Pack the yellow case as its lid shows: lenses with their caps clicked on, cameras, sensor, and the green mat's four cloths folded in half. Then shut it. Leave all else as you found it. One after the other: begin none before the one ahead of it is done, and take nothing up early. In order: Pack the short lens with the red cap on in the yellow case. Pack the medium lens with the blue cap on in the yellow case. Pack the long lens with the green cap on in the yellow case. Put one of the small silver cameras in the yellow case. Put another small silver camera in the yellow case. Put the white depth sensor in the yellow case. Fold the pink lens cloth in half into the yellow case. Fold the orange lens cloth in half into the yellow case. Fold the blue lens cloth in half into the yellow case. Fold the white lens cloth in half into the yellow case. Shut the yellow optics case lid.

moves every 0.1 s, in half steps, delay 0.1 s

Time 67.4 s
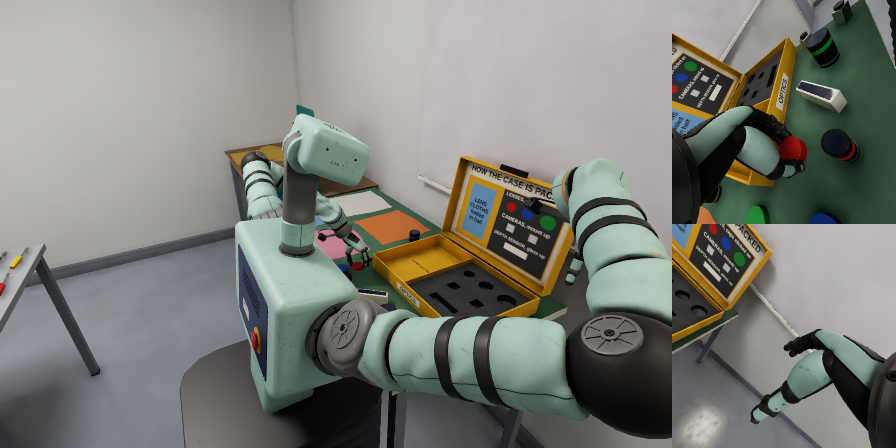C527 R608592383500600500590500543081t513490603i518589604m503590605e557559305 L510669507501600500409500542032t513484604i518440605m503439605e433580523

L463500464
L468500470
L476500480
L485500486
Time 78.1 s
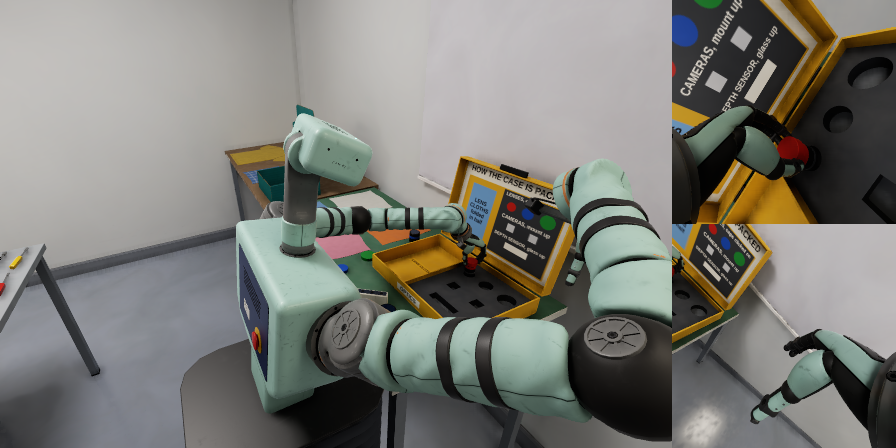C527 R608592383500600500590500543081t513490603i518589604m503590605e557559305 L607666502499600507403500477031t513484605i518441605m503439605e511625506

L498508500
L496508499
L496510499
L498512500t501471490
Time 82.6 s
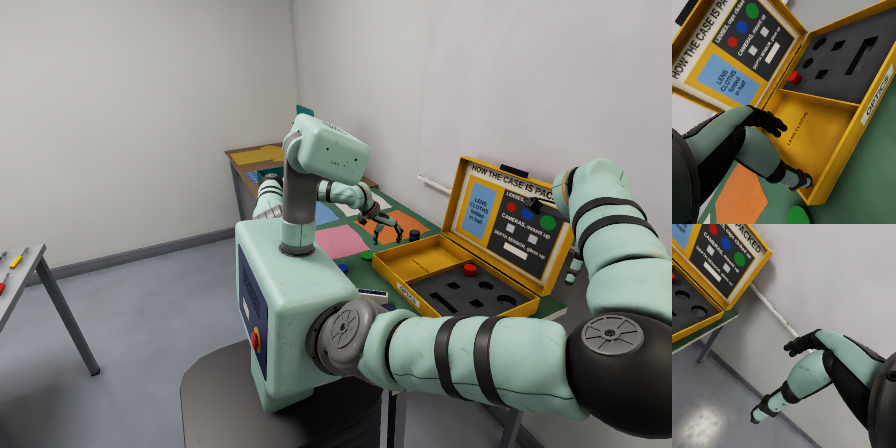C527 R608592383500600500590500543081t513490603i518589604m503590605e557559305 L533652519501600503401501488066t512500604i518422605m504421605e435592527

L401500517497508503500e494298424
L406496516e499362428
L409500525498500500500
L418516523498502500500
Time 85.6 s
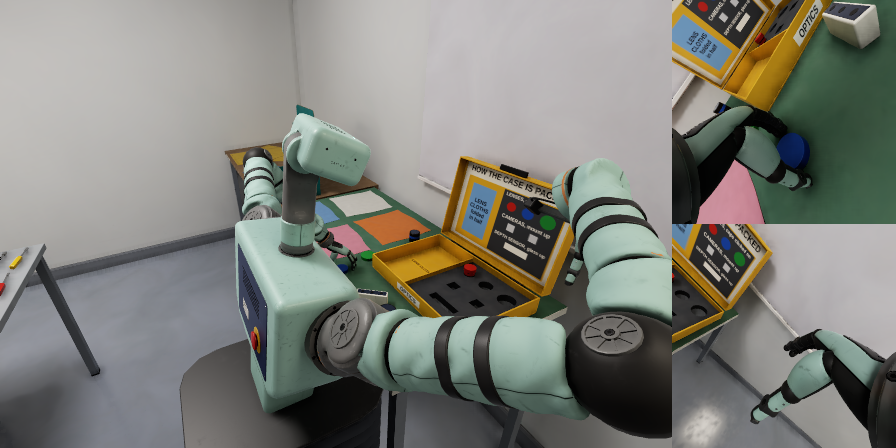C527 R608592383500600500590500543081t513490603i518589604m503590605e557559305 L499684527500600500400500495066t512501604i518422605m504421605e435579524

hold
hold
hold
Lt500494500i500506500m500505500
Lt500489500i500511500m500511500
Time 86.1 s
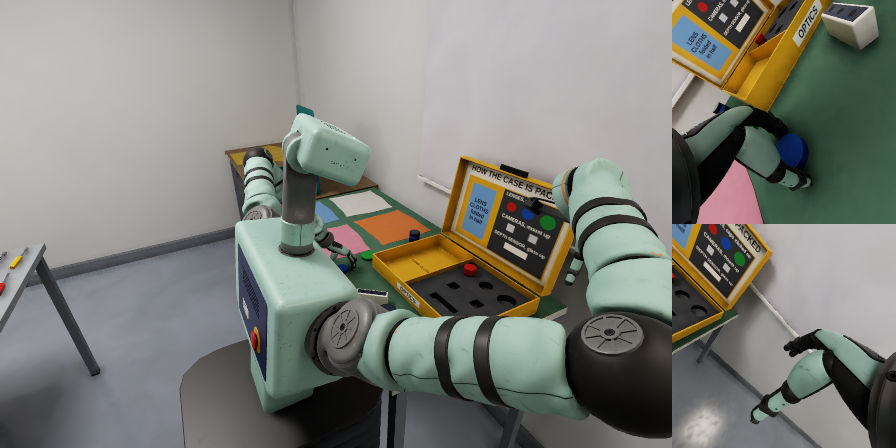C527 R608592383500600500590500543081t513490603i518589604m503590605e557559305 L499684526500600500400500495064t513499604i518424605m504422605e436579524

Lt500488500i500512500m500512500
Lt500489500i500512500m500512500
Lt500489500m500511500
Lt501500500i499500500m500500499
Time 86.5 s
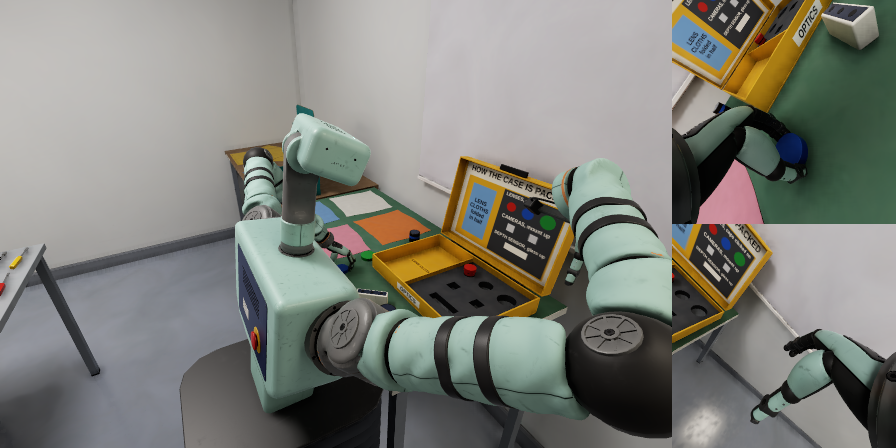C527 R608592383500600500590500543081t513490603i518589604m503590605e557559305 L499684526500600500400500495042t512490605i518436606m504435606e436579524

Lt501488499i499506499m500502499
Lt502477495i499513497m500506497
Lt502470492i499519495m500510497
hold
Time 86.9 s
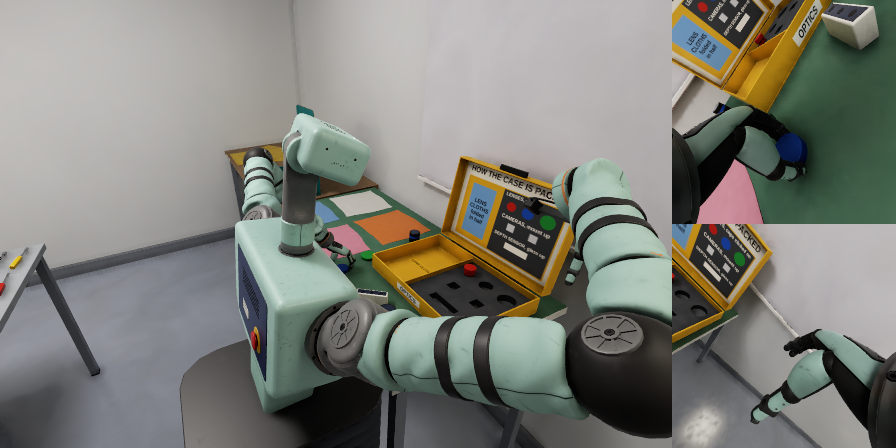C527 R608592383500600500590500543081t513490603i518589604m503590605e557559305 L499684526500600500400500495040t513487605i518436605m503434605e436579524

Lt501470491i500521494m501513497
hold
Li499521495
hold
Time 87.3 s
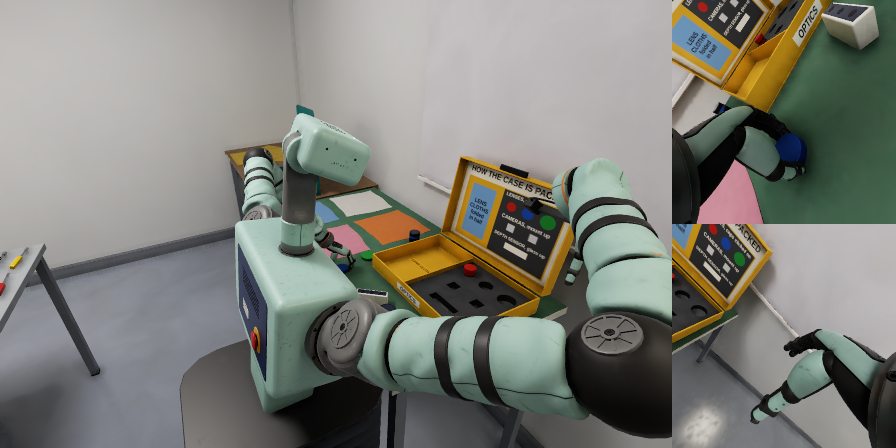C527 R608592383500600500590500543081t513490603i518589604m503590605e557559305 L499684526500600500400500495039t512487604i519437605m504435605e436579524

hold
hold
hold
Le516488500
L499494498
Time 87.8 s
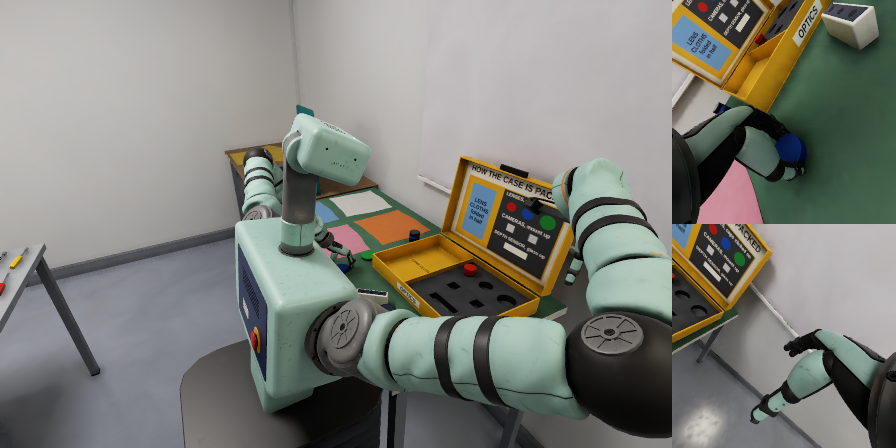C527 R608592383500600500590500543081t513490603i518589604m503590605e557559305 L499684526500600500400500495039t512487604i518437605m504435605e436579524

L500486498e519484496
L499478498e510478494
L498464500e503470488
L500448500e494460482
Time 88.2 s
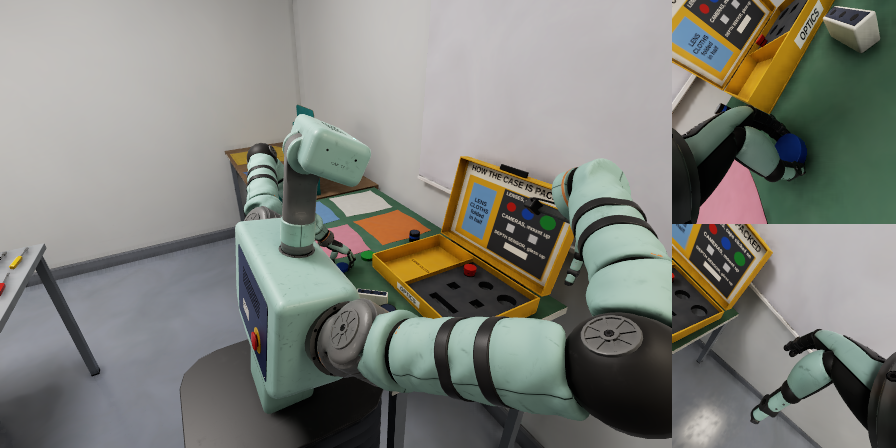C527 R608592383500600500590500543081t513490603i518589604m503590605e557559305 L499682526500600500400501494039t512487604i518437605m504435605e439575523

L505440503500498500500t504470492m500512497e489458479
L514436510500496500500e480468479
L527444517500494500500e477488486
L540456522500492500500e484508500
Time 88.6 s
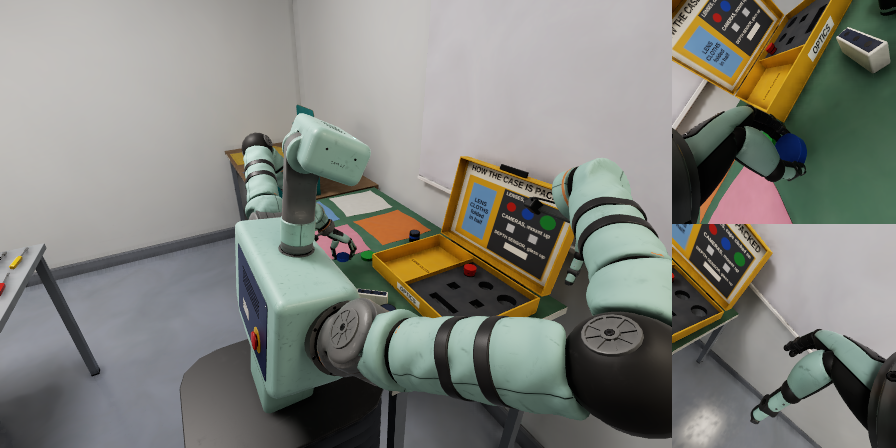C527 R608592383500600500590500543081t513490603i518589604m503590605e557559305 L501669528500600501400500493039t513487604i518437605m503435605e436566518

L555470530500488500500e503520513
L566482535500488502500e504550526
L573490540500486500500e474616539
L574492545500484498500e465668543
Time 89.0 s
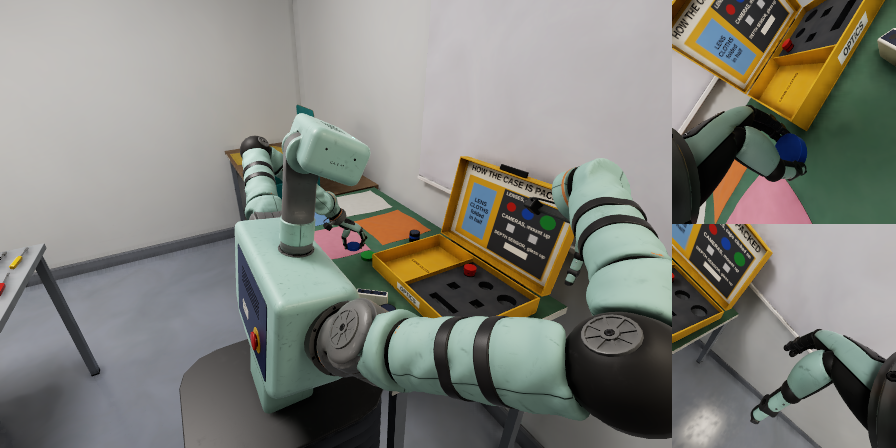C527 R608592383500600500590500543081t513490603i518589604m503590605e557559305 L512664533499600500401499486039t513487604i518437605m503435605e436572521

L572492550502482499500
L577494546502484499500
L581494540502484499500
L581494538502484499500
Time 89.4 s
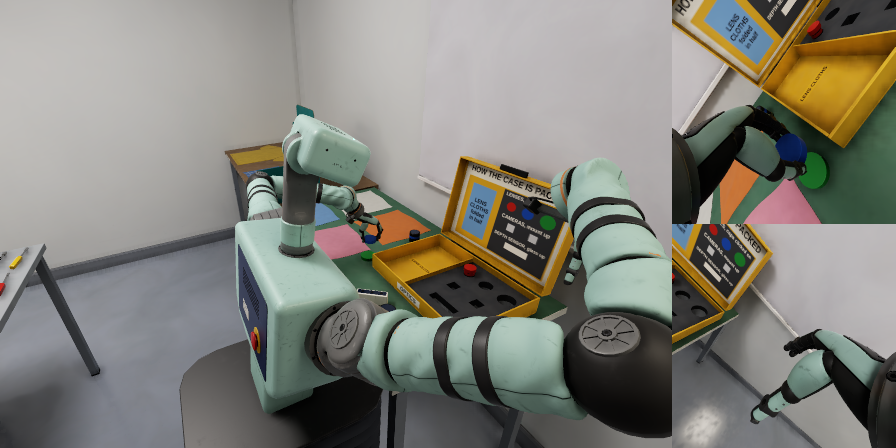C527 R607592384500600500590500543081t513490603i518589604m503590605e557559305 L531663545499600500404499472039t513487605i518437605m503435605e439608529

L581494540502484499500
L579494540502484499500t501469491
L576494541504484499500
L576494543504484499500
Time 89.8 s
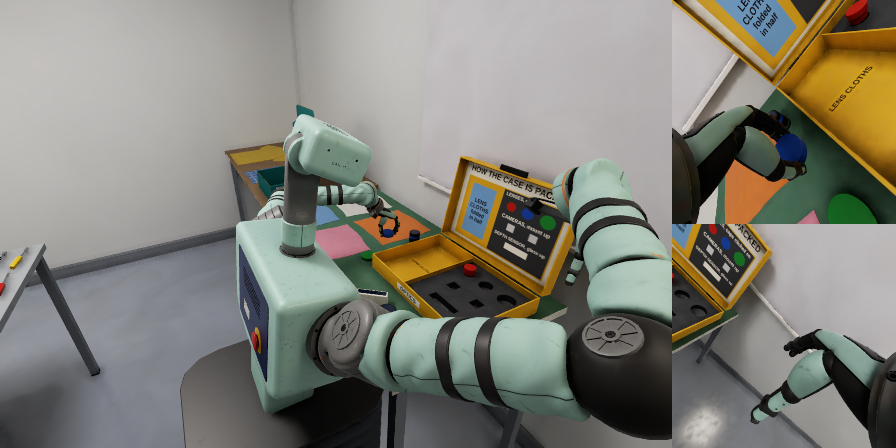C527 R608592383500600500590500543081t513490603i518589604m503590605e557559305 L546663553499600500407499462039t513487604i518437605m503435605e453617530

L578494544502484499500
L578496542502486499500
L573498538504486499500
L566502535504486499500
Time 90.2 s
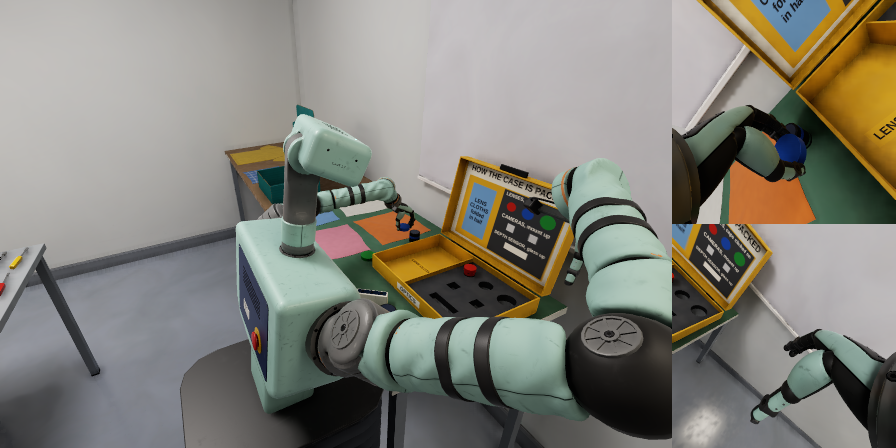C527 R608592383500600500590500543081t513490603i518589604m503590605e557559305 L565663564498600500413498451039t512487604i518437605m503435605e479621527

L546512523502490499500
L523522514
L509522506504498499500
L502516500
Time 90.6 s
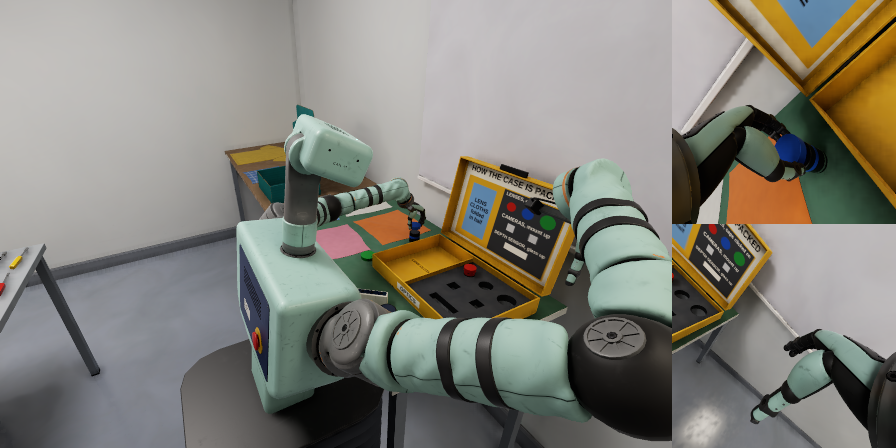C527 R608592383500600500590500543081t513490603i518589604m503590605e557559305 L574666569498600500416498446039t512487604i518437605m503435605e489622523

hold
L498500500
hold
hold
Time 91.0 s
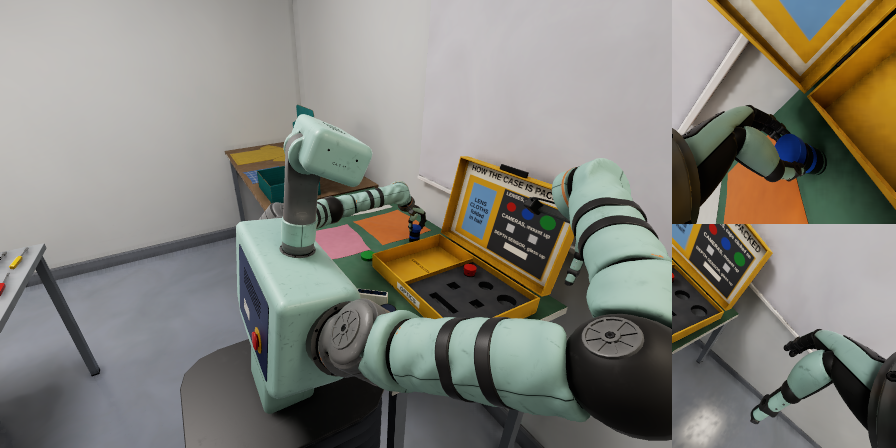C527 R608592383500600500590500543081t513490603i518589604m503590605e557559305 L574669569498600502416499445039t512487604i518437605m503435605e490623522

L497498497499500498500
L497502497497500495500
L496504499t504470491
L498504500
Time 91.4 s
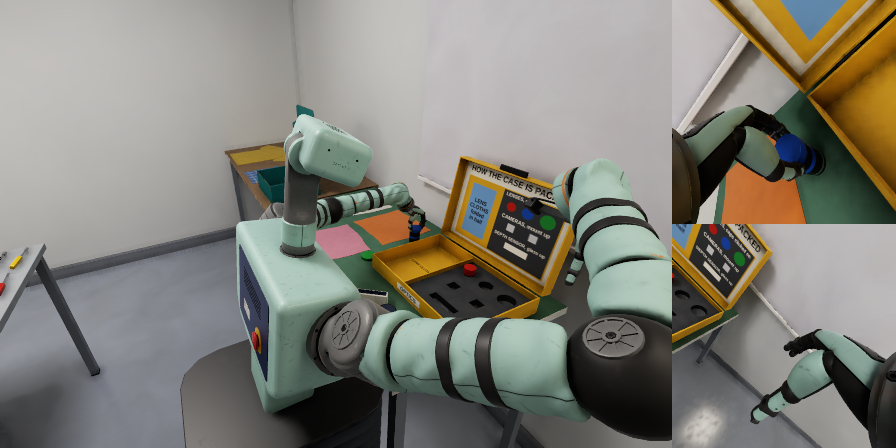C527 R608592383500600500590500543081t513490603i518589604m503590605e557559305 L574669569500600501416500445039t512487604i518437605m503435605e489623522

L499504498
L499504498
L499504498
L499504498
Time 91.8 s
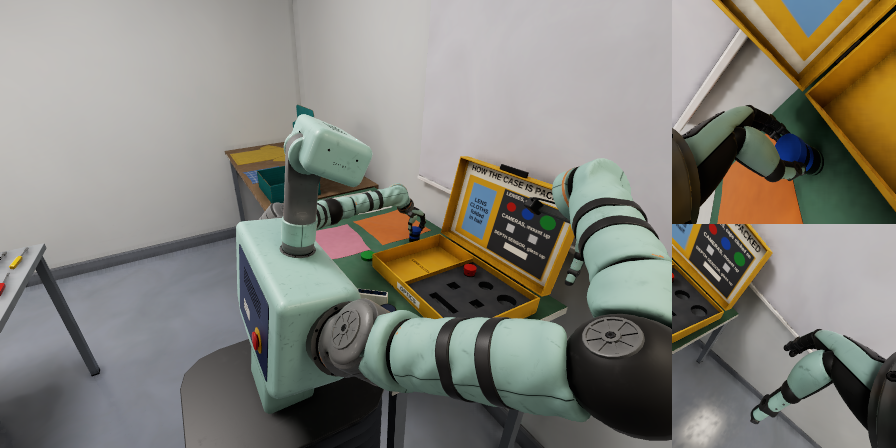C527 R608592383500600500590500543081t513490603i518589604m503590605e557559305 L574671569500600500416500445039t513487604i518437605m503435605e490624522

L497506497
L497506497
L499506498
L498506500
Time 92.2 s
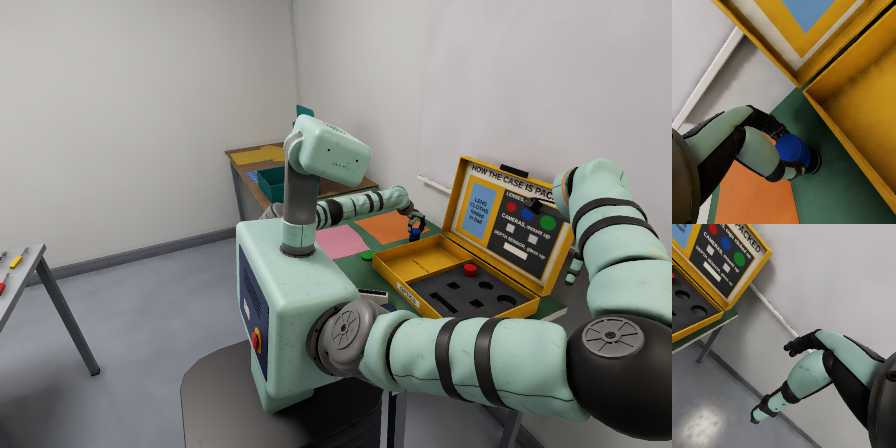C527 R608592383500600500590500543081t513490603i518589604m503590605e557559305 L574673569500600500416500445039t513487604i518437605m503435605e490625522

L499506498
L499510498
hold
hold
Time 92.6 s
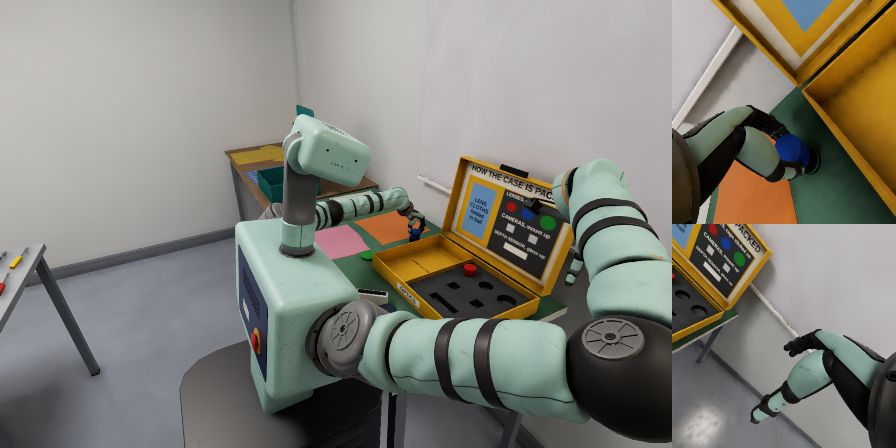C527 R608592383500600500590500543081t513490603i518589604m503590605e557559305 L574674569500600501416501445039t512487604i518437605m503435605e490625521

hold
L496502499
L496496499
L498492500
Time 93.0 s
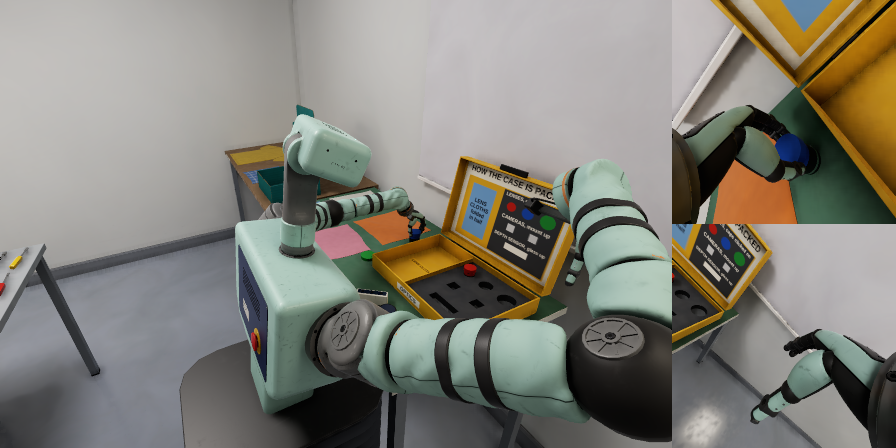C527 R608592383500600500590500543081t513490603i518589604m503590605e557559305 L574674569500600501416501445039t512487604i518437605m503435605e490625521

L496488499
L497484497
L497482497
L497486497t502470491
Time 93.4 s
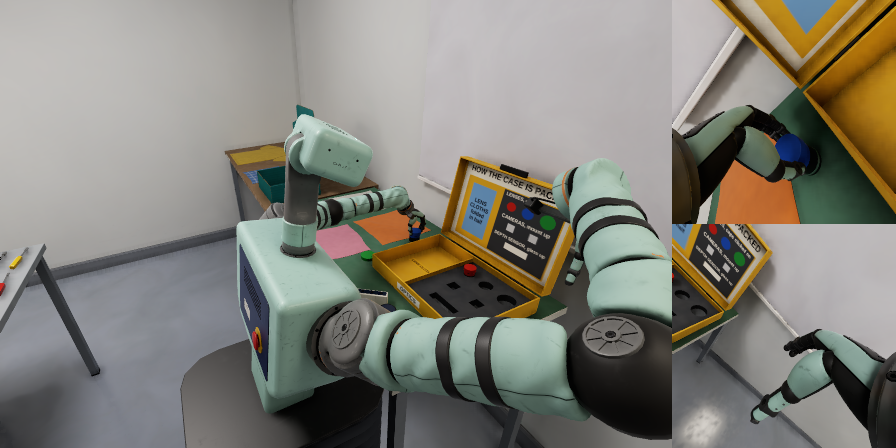C527 R608592383500600500590500543081t513490603i518589604m503590605e557559305 L574672569500600500416500445039t513487604i518437605m503435605e490624522

hold
hold
hold
L497488497
L495480497
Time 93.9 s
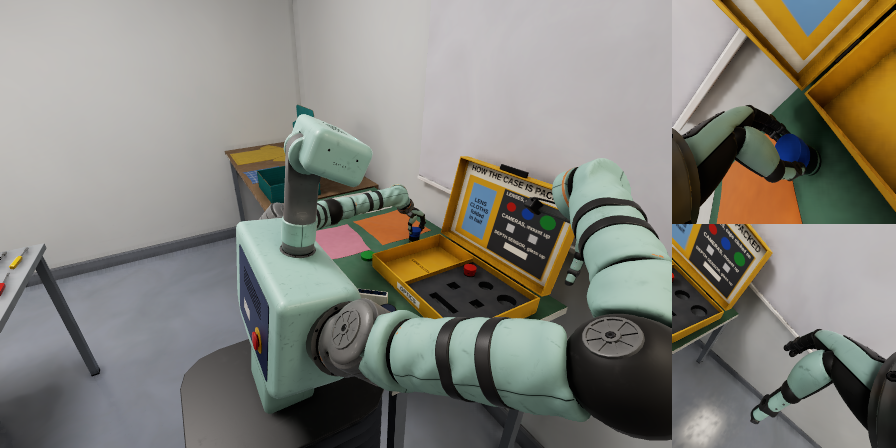C527 R608592383500600500590500543081t513490603i518589604m503590605e557559305 L574671569500600500416500445039t512487604i518437605m503435605e489624522

L493470494
L489458493
L487442493
L485432492
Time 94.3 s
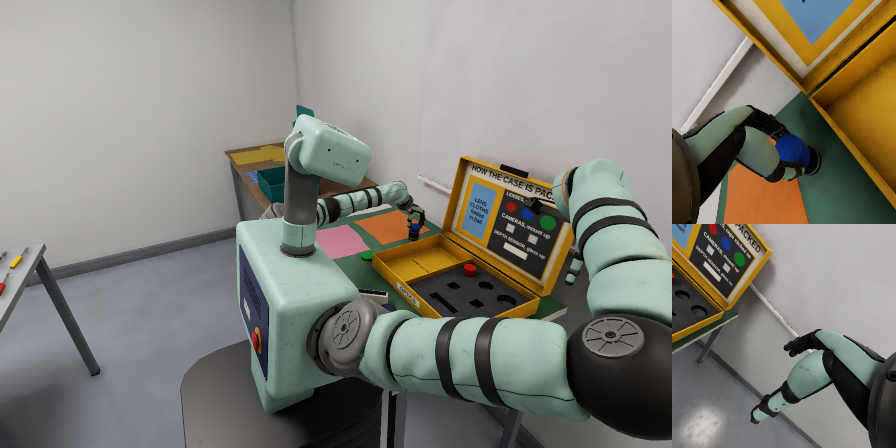C527 R608592383500600500590500543081t513490603i518589604m503590605e557559305 L573666569500600501416500445039t512487604i518437605m503435605e487622524

L490430483
L496434474498502500500
L505448462498506500500
L517466448500508500500
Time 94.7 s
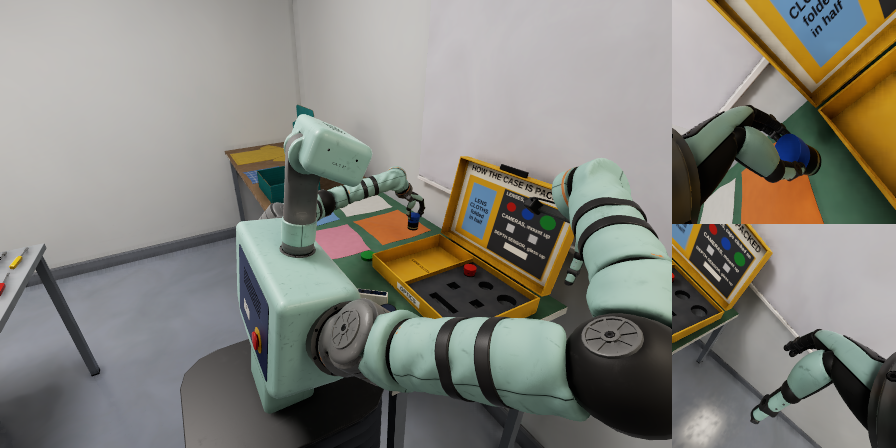C527 R608592383500600500590500543081t513490603i518589604m503590605e557559305 L572652566500600500416501446039t512487604i518437605m503435605e483617526

L526480436500510500500e515494496
L533492426498512500500e520498493
L537496423498512500500
L537498423500512500500t501470492
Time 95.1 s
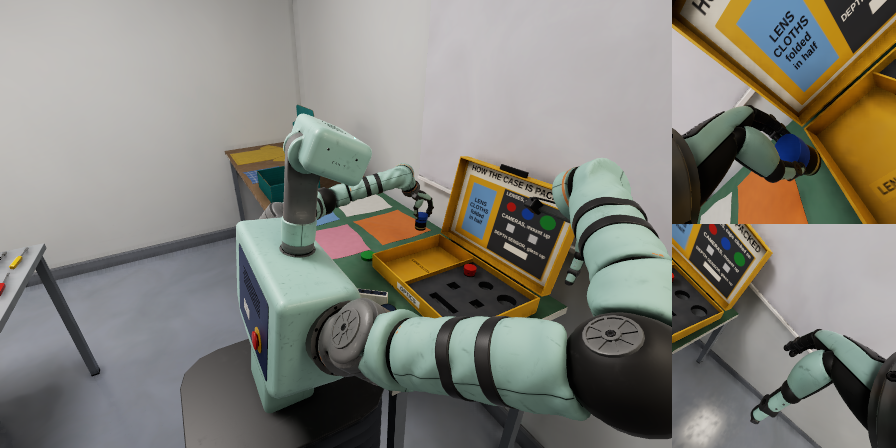C527 R608592383500600500590500543081t513490603i518589604m503590605e557559305 L577648552501600500412501452039t512487604i518437605m503435605e485616526

L537498423500512500500
L538498421498512500500
L536498420498512500500
L535496422498512500500
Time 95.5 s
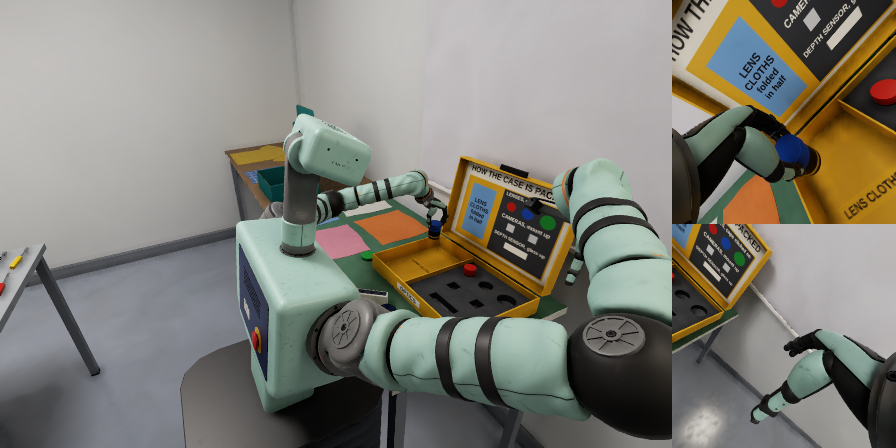C527 R608592383500600500590500543081t513490603i518589604m503590605e557559305 L586648535501600500408500460039t511487604i518437605m503435605e491618523

L535496424500512498500
L537498425500512498500
L537498423498512500500
L535498422498512500500t504469491
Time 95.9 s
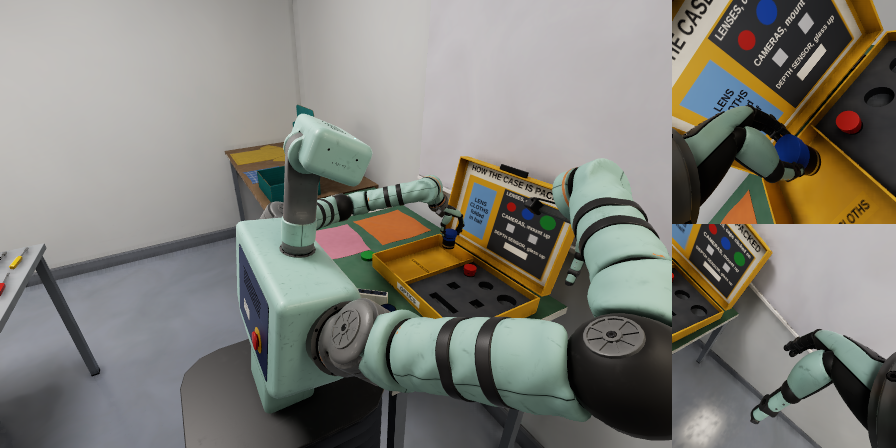C527 R608592383500600500590500543081t513490603i518589604m503590605e557559305 L595648519501600500405501468039t510488604i518438605m503435605e499619518

L535496422500514498500
L535498424500514498500
L535498424498512500500
L536498427498510500500
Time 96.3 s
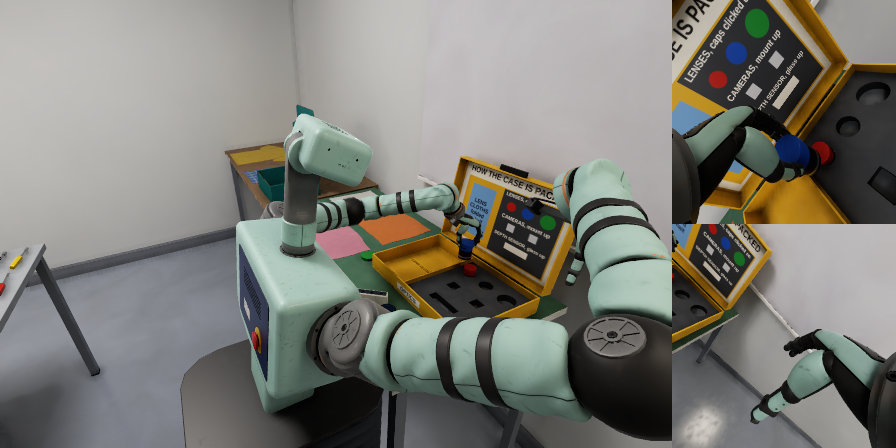C527 R608592383500600500590500543081t513490603i518589604m503590605e557559305 L603649502501600499402501478039t511488604i518438605m503435605e508620511

L535506434500510498500
L528518445500510498500
L522530462t505469491
L515538479499504498500
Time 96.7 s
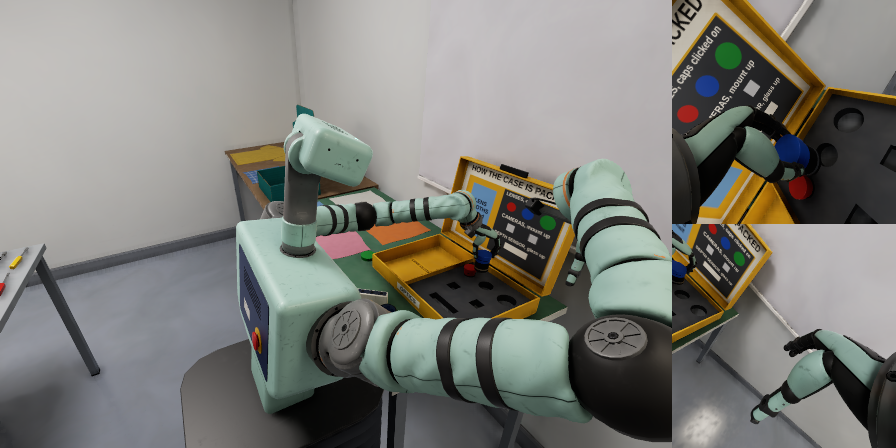C527 R608592383500600500590500543081t513490603i518589604m503590605e557559305 L611651487501600499401501486039t511488604i518438605m503435605e516620503

L510540492
L506536499
L501524502
L498512501
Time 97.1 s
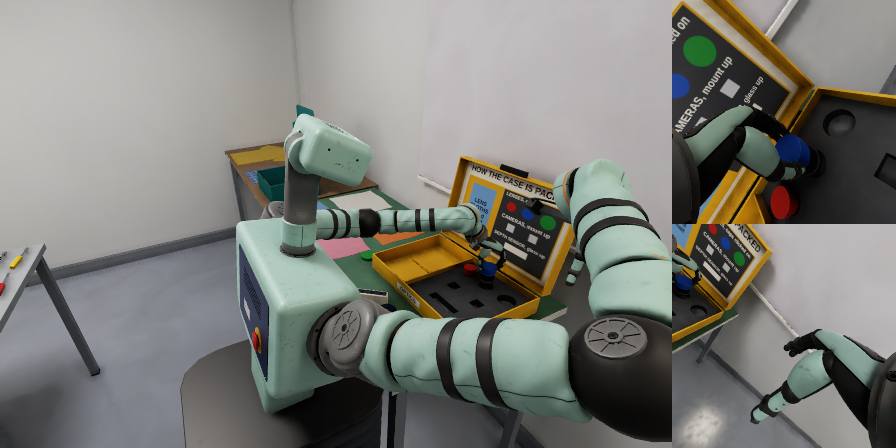C527 R608592383500600500590500543081t513490603i518589604m503590605e557559305 L614661484502600498401501487039t512488604i518437605m503435605e518624498

L498504500
hold
hold
hold
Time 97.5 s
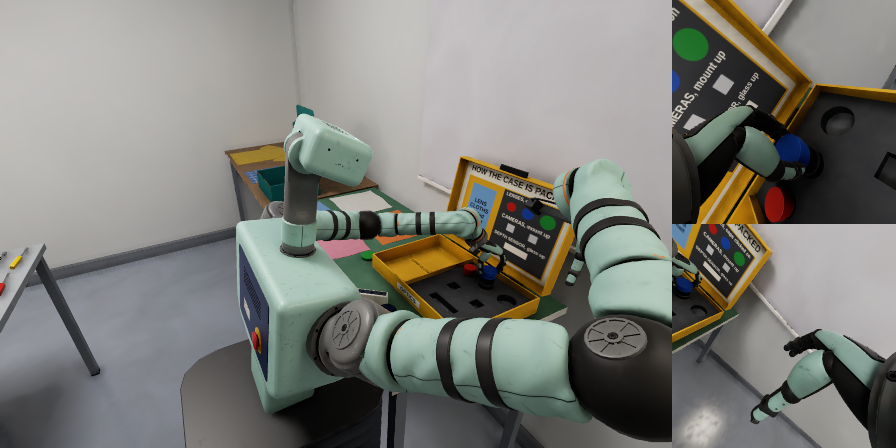C527 R608592383500600500590500543081t513490603i518589604m503590605e557559305 L615663484502600498401502487039t512488604i518437605m503435605e518625498

hold
L496496501
L495496503
L495496503
hold
L496496501502500500500
hold
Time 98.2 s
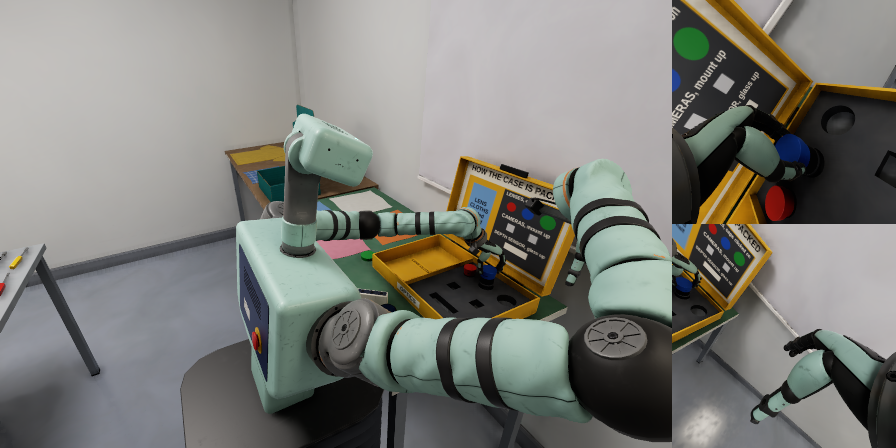C527 R608592383500600500590500543081t513490603i518589604m503590605e557559305 L615663485502600498401502487039t512488604i518437605m503435605e518625498

L498494500500500500500
L498496500500500502500
L498500500
L498502500
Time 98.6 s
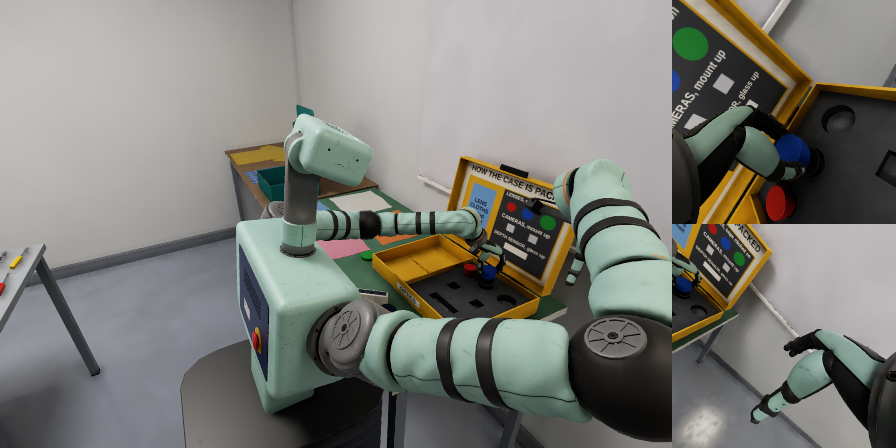C527 R608592383500600500590500543081t513490603i518589604m503590605e557559305 L615663485501600499401501487039t512488604i518437605m503435605e518625498

L496502501
L496504501
L496508501
L496510501
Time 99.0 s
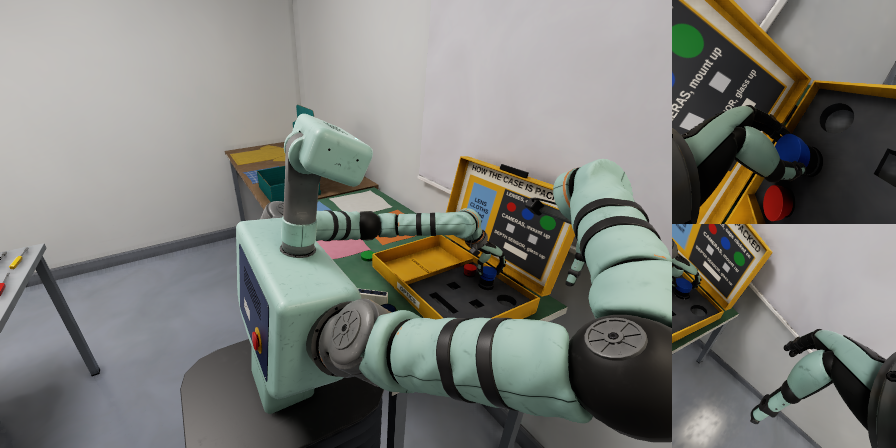C527 R608592383500600500590500543081t513490603i518589604m503590605e557559305 L615665485501600499401501487039t512488604i518437605m503435605e518625497

L498510500
L498510500
L496510499
L496508501
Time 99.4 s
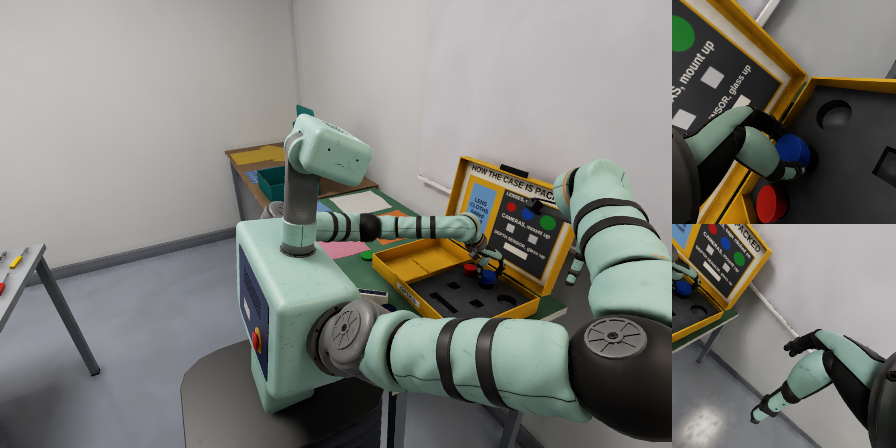C527 R608592383500600500590500543081t513490603i518589604m503590605e557559305 L615668485501600498401500487039t512488604i518437605m503435605e518627496

L498508501
L498506500
L496504499
hold
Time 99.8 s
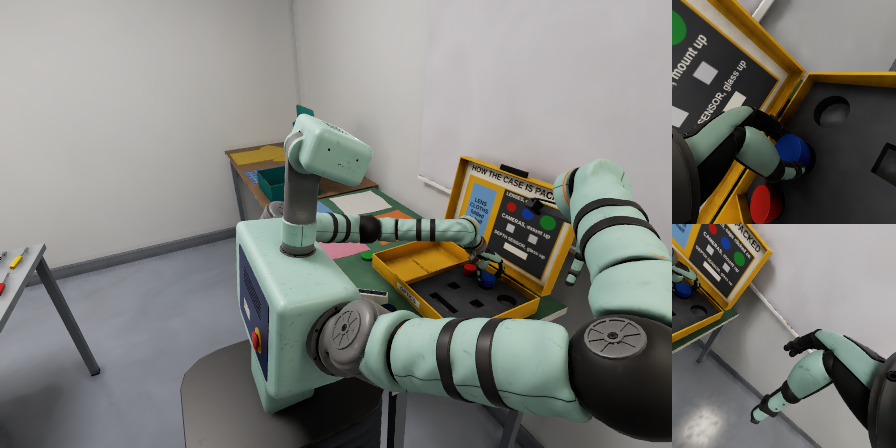C527 R608592383500600500590500543081t513490603i518589604m503590605e557559305 L615670485501600499401501487039t512488604i518437605m503435605e518628496

L496500501
Lt502469491
hold
Lt501476495i500515496m500508498
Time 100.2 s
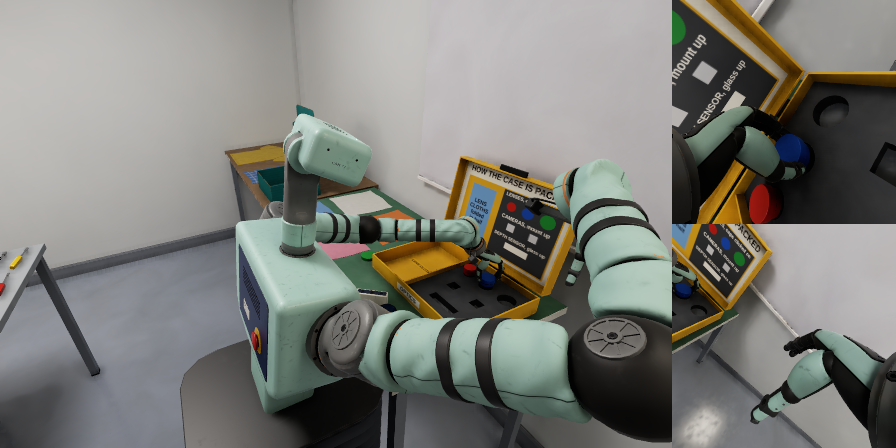C527 R608592383500600500590500543081t513490603i518589604m503590605e557559305 L615671485501600499401501487039t512488604i518437605m503435605e518628496

Lt501492499i500505499m500503499
L496496501t501500500i500499500m500499500
Lt501501500i499499500m500499500
Lt500501500i500499500m500498500
Lt500502500i500498500m500498500
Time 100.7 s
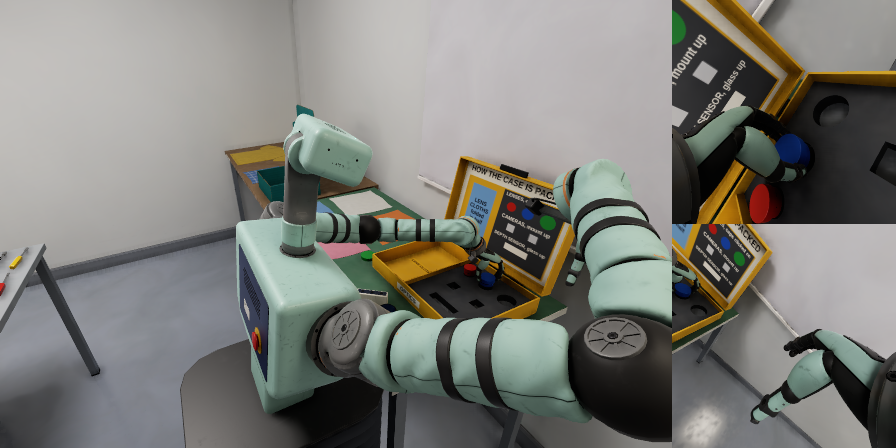C527 R608592383500600500590500543081t513490603i518589604m503590605e557559305 L615670485501600499401501487043t512490604i518436605m503434605e518628496

Lt500505500i500494500m500495500
Lt500509500i500489500m500490500
Lt500512500i500486500m500486500
Lt501510500i500488500m501489500
L498496500
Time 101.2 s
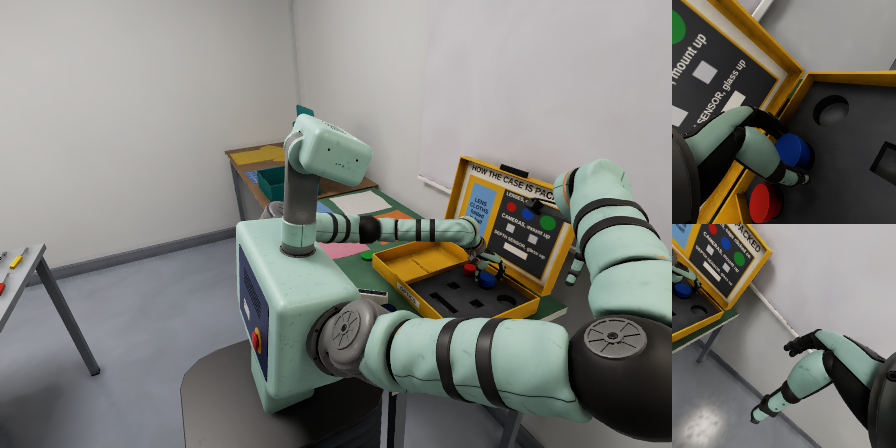C527 R608592383500600500590500543081t513490603i518589604m503590605e557559305 L615671485501600499401501487067t512501605i518422606m503421605e518628496

Lt500502500
L498490500
L496478499
L496462501
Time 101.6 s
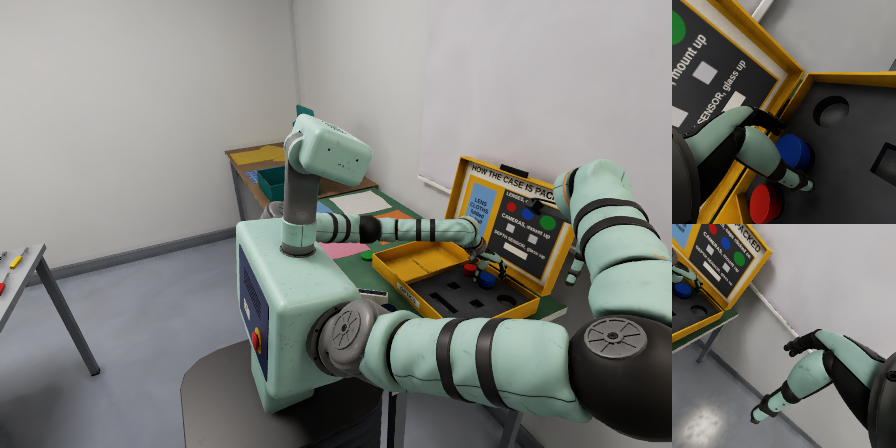C527 R608592383500600500590500543081t513490603i518589604m503590605e557559305 L615669485501600499401500487075t513505604i518417606m504417605e518627496

L493448502
L488438507
L478438515500498500500e491472527
L461450525
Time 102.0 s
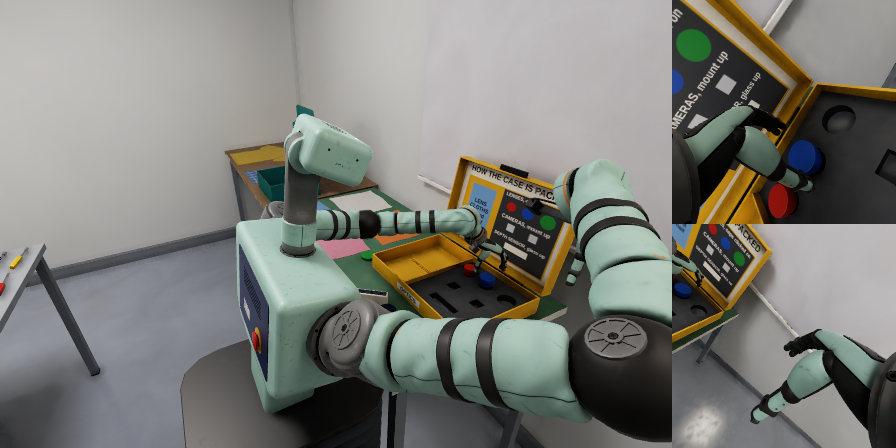C527 R608592383500600500590500543081t513490603i518589604m503590605e557559305 L614660485501600499401501487075t513505604i518417606m504417605e518624499

L446464534500496502500
L431482545500494502500
L421494553500494502500
L418498556
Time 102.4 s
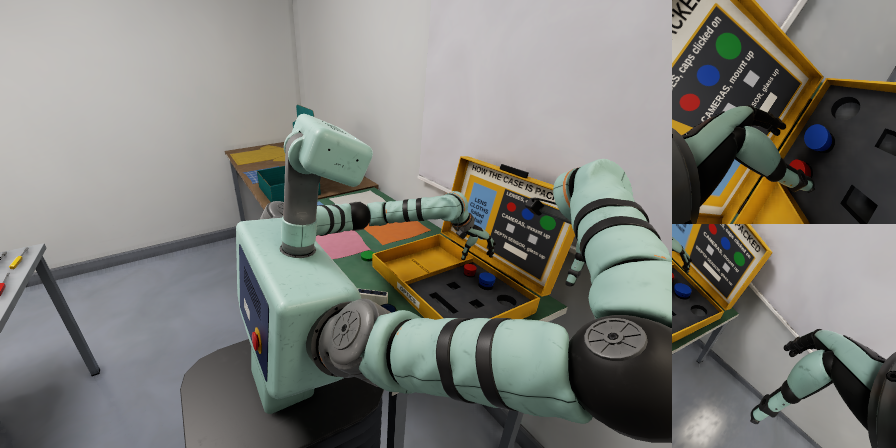C527 R608592383500600500590500543081t513490603i518589604m503590605e557559305 L603652493501600499401501484075t513505604i518417606m504417605e509622509

L418500556500496502500
L419502554500494502500
L419500554500494502500
L419500554500494502500
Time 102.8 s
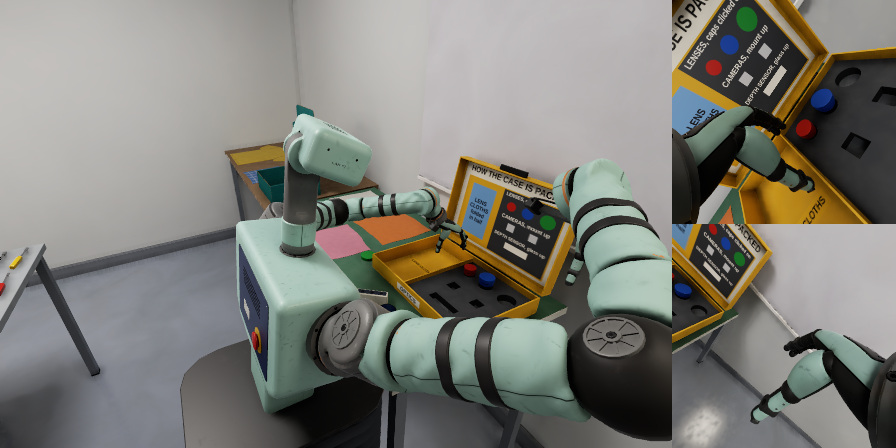C527 R608592383500600500590500543081t513490603i518589604m503590605e557559305 L584653506501600500402501480075t513505604i518417606m504417605e488623523

L419500554500494502500
L418500556500494500500
L418500556500494500500
L419500554500494502500
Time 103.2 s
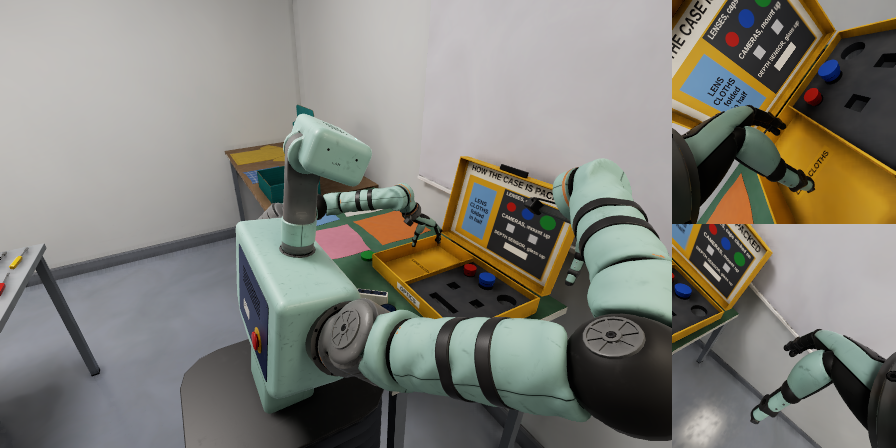C527 R608592383500600500590500543081t513490603i518589604m503590605e557559305 L567653518501600500403501476075t513505604i518417606m504417605e469619529

L419500554500494502500
L419500554500494502500
L419500554500494502500
L421500555500494502500
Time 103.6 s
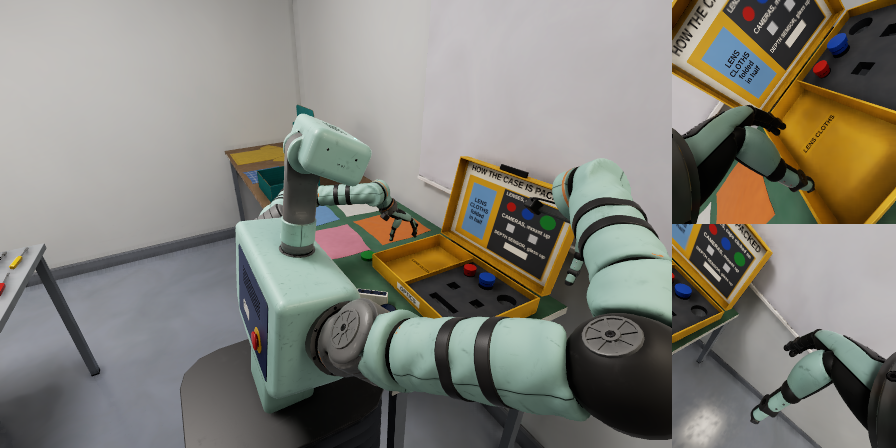C527 R608592383500600500590500543081t513490603i518589604m503590605e557559305 L551653529501600500404501472075t513505604i518417606m504417605e455614531

L421502553502494500500
L424506549502494500500
L431512545e448458487
L444526536500496502500
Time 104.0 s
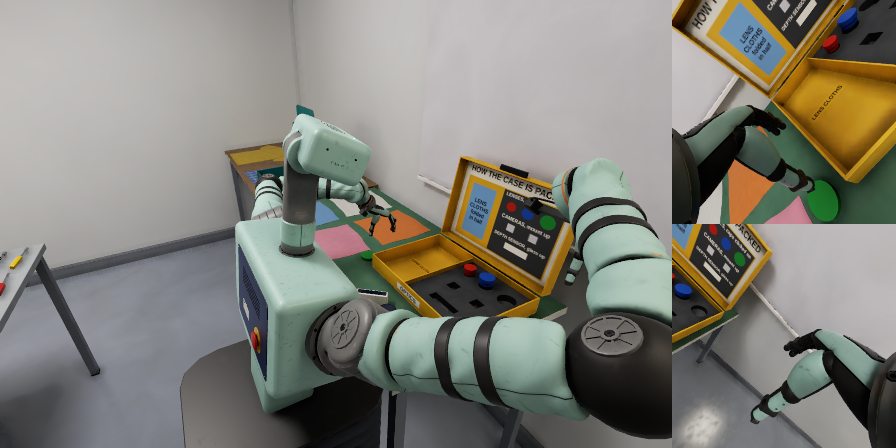C527 R608592383500600500590500543081t513490603i518589604m503590605e557559305 L533655542501600501406501467075t513505604i518417606m504417605e436600528

L458544527
L475562517
L488572505
L496568501
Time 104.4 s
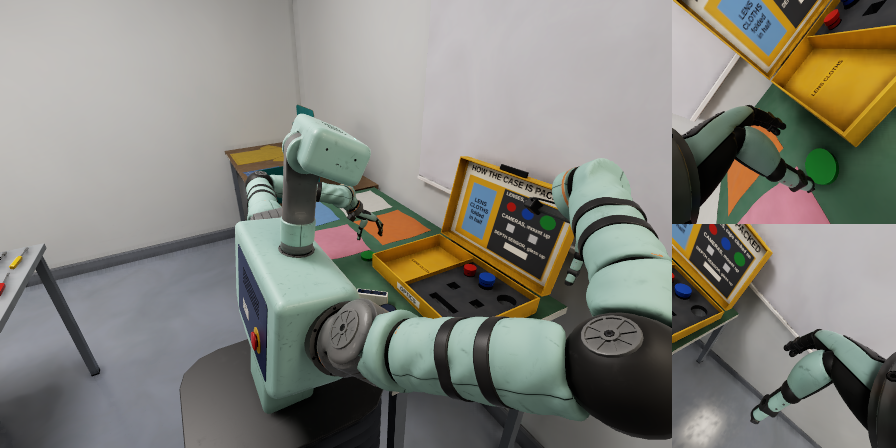C527 R608592383500600500590500543081t513490603i518589604m503590605e557559305 L525664547500600500406500466075t513505604i518417606m504417605e433602528

L499554498
L499536498
L499520498
L499508498
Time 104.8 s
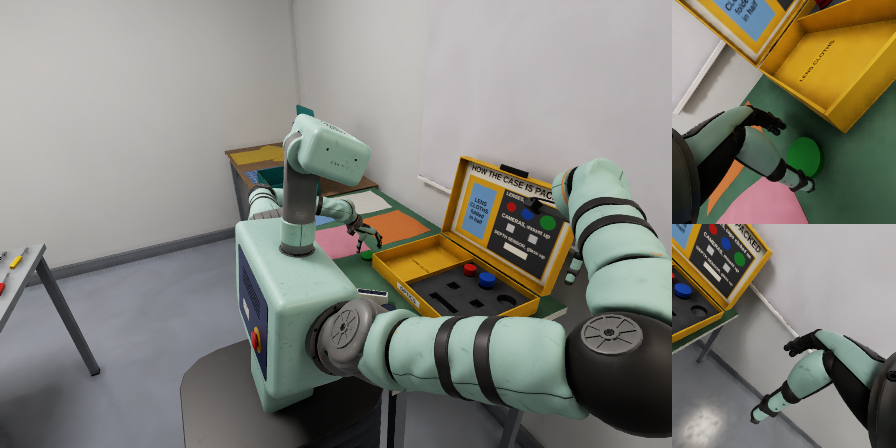C527 R608592383500600500590500543081t513490603i518589604m503590605e557559305 L525677547500600500406500466075t513505604i518417606m504417605e433612527

hold
hold
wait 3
L499496496
hold
